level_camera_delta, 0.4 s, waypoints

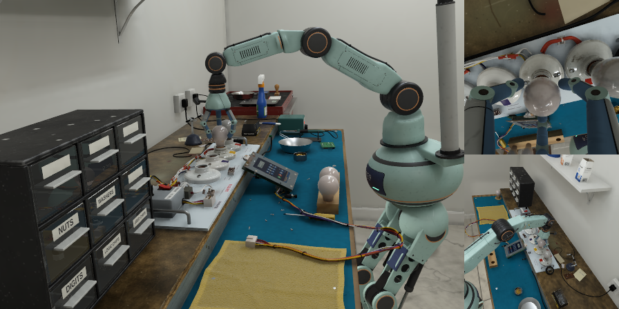R -60 354 1578, 1 100 1, 85 -1 53, 63, tips 0 -40 146, 34 20 147, -34 21 146. Base. Camera 1385, -1 27 96, 100 4 0

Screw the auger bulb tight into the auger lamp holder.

R500500500499409500503t500499500i501501500m499500500 B500500500
